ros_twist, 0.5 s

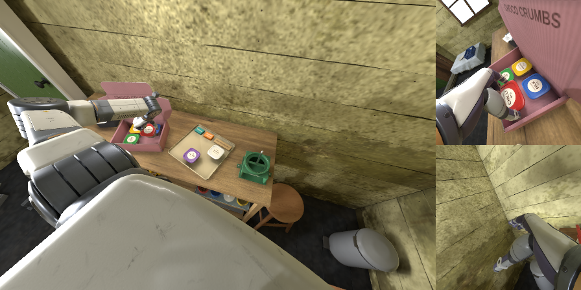R 327 -483 397, 87 32 -36, 44 -83 33, 96, tips 15 -12 123, 21 106 124, 4 106 125, -13 107 122, -28 104 102. L 336 687 140, 12 7 -99, 51 -86 0, 53, tips 15 -2 125, 15 -94 127, 6 -45 62, -10 -43 56, -22 -42 51. Base. Head 36 54. Camera 109 42 753, 47 34 -81, 58 -81 0

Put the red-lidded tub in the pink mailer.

right_twist: {linear: {x: 0.000, y: 0.000, z: 0.000}, angular: {x: 0.00, y: 0.00, z: 0.00}}
right_gripper: {position: 0.096}
right_thumb: {thumb_x: 0.000, thumb_y: 0.000, thumb_z: 0.000}
right_index: {index_x: 0.000, index_y: 0.000, index_z: 0.000}
right_middle: {middle_x: 0.000, middle_y: 0.000, middle_z: 0.000}
right_ring: {ring_x: 0.000, ring_y: 0.000, ring_z: 0.000}
right_little: {little_x: 0.000, little_y: 0.000, little_z: 0.000}
left_twist: {linear: {x: -0.029, y: 0.034, z: -0.117}, angular: {x: 0.00, y: -0.01, z: 0.11}}
left_gripper: {position: 0.038}
left_thumb: {thumb_x: 0.000, thumb_y: 0.000, thumb_z: 0.000}
left_index: {index_x: 0.000, index_y: 0.000, index_z: 0.000}
left_middle: {middle_x: 0.000, middle_y: 0.000, middle_z: 0.000}
left_ring: {ring_x: 0.000, ring_y: 0.000, ring_z: 0.000}
left_little: {little_x: 0.000, little_y: 0.000, little_z: 0.000}
cmd_vel: {linear: {x: 0.000, y: 0.000}, angular: {z: 0.000}}
head: {pan: 0.00, tilt: 0.00}
